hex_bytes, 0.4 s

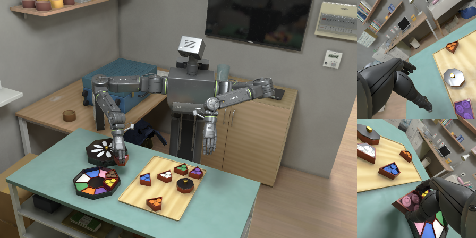R -228 1044 1467, 0 100 0, 21 0 -98, 49, tips 13 9 104, 19 71 105, 5 71 105, -9 35 47, -19 35 43. L 184 908 1401, 0 100 0, 6 0 100, 81, tips 13 10 103, 18 -89 104, 3 -90 105, -11 -90 102, -24 -88 86. Base. Camera 1143, 3 48 88, 100 -6 0

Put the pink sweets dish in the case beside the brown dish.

5B08458087FD804B9792A800800800800800800800800800800800800800800800800800800800800800000800800800800800800800800800800800800800800800800800800
